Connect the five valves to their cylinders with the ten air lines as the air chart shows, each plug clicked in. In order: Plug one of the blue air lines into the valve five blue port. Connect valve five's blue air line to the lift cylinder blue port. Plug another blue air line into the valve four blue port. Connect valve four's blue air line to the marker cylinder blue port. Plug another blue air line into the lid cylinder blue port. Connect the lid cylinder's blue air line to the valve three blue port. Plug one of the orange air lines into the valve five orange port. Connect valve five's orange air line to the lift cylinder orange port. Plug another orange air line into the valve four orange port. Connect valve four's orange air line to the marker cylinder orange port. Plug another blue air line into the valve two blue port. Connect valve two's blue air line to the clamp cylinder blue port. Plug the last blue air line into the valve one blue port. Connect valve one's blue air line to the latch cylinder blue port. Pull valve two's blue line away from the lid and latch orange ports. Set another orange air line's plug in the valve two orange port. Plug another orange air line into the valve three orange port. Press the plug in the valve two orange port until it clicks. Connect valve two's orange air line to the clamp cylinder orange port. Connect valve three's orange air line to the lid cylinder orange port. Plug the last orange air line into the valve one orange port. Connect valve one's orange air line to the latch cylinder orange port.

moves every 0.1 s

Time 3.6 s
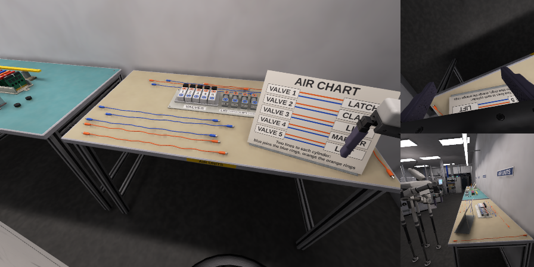C544 R593575306500600500408500540110e587542220

hold
R500497500
R500491500e500491500
R500484500e500483500
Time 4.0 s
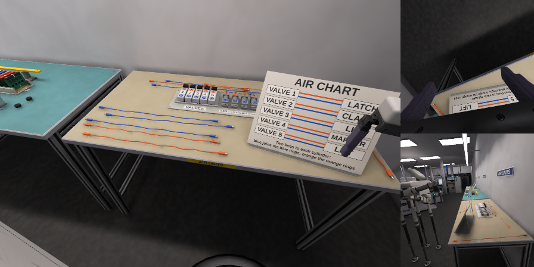C544 R593574306500600500408500540110e587543220

R500482500e500480500
R500488500e500487500
R500495500
hold
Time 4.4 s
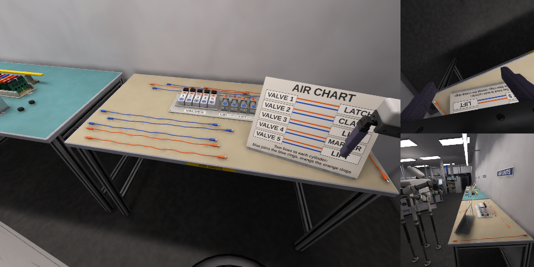C544 R593574306500600500408500540110e587542220

hold
hold
hold
Re504507502
Re508514504
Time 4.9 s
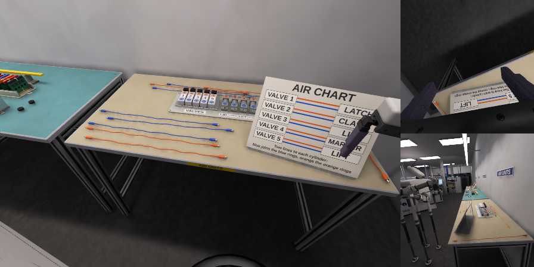C544 R593574306500600499408500540110e587542221

hold
hold
hold
hold
B502504503
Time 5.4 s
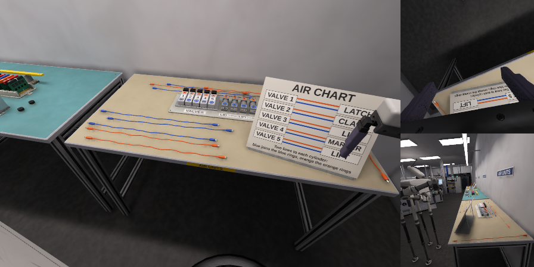C544 R592575306500600500408500540110e589546221

B506511507
B511519512
B516527517
B519533521
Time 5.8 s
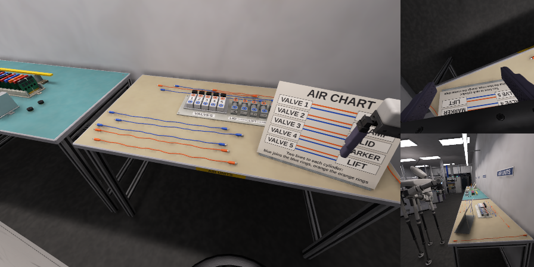C544 R592575306500600500408500540110e590546219

B521538524
B523541526
B524543528
B525544528
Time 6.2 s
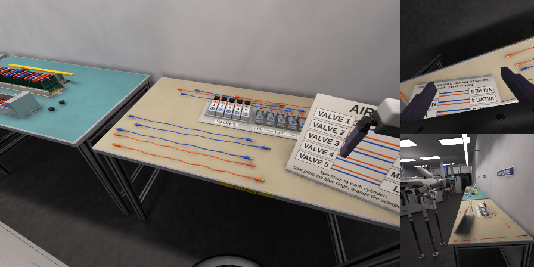C544 R592575306500600500408500540110e591546218

B524543527
B522540526
B520535523
B517530520
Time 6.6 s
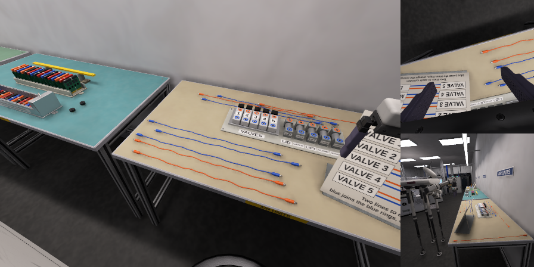C544 R593575306500600499408500540110e590545219

B514524515
B509517511
B505509506
hold
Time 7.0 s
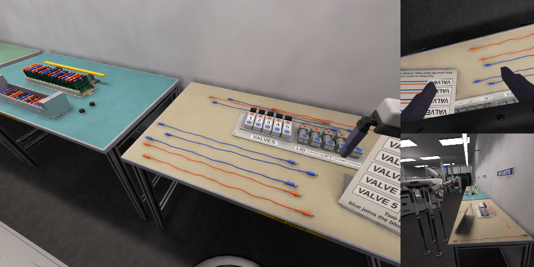C544 R593575306500600499408500540110e589545221

hold
hold
hold
R498500502500500500460
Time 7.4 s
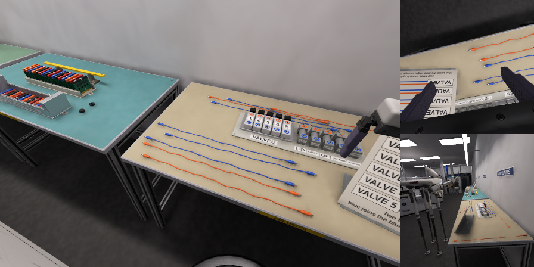C544 R593575306500600500408500540110e589546221

R493499507500500500460
R484500516500500500460
R472507528
R463516537499500500460
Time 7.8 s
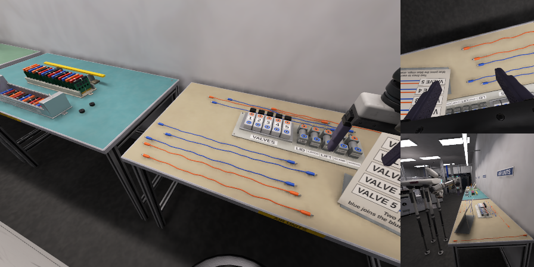C544 R585576314500600499408500540084e590544227

R457522542495500502460
R455523544490500505460e502492561
R455523545487502507460
R454523544486505508460
